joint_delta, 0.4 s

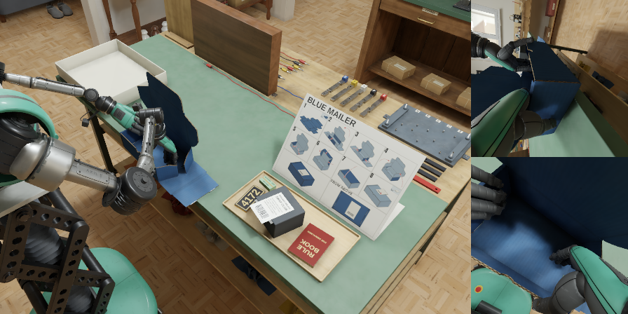R joints 39 24 -63 87 41 -82 55, 403 -39 866, -50 7 -86, 86 0 -51, 80, tips 18 9 126, 21 104 125, 4 104 125, -13 108 121, -28 103 103. L joints 22 50 -54 91 89 -22 -100, 472 159 851, 64 -5 -77, 3 100 -4, 7, tips 17 -50 124, 21 -71 125, 4 -72 125, -12 -72 122, -28 -72 109. Torso joints 400. Base. Camera -26 -940 1847, 47 53 -71, 74 -67 0

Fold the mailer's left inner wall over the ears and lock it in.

R499497500487504504495482t502518498i500502499m500503500r500500500l500502500 L497498503496510501486494t499489496i500504499m500500500r500502499l500500500 B500500500
